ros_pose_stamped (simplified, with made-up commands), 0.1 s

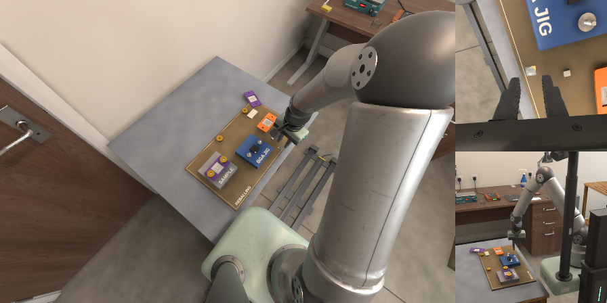R 407 253 57, 0 0 -100, 18 98 0, 26. Base. Camera -19 189 722, 35 28 -90, 63 -78 0
pose: {position: {x: 0.4074, y: 0.2532, z: 0.0571}, orientation: {x: 0.092, y: 0.996, z: -0.001, w: 0.001}}
gripper: {position: 0.0259}
base: {forward: 0.0000, left: 0.0000, turn_left: 0.000}

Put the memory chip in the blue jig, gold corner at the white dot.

pose: {position: {x: 0.4070, y: 0.2529, z: 0.0516}, orientation: {x: 0.090, y: 0.996, z: -0.001, w: 0.001}}
